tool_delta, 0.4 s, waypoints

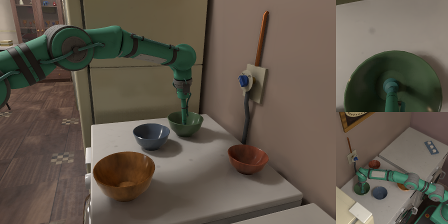R 80 425 845, 9 99 7, 97 -11 23, 0. Camera 424, 1 37 93, 100 -3 0

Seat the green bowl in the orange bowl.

R474482417500500500500
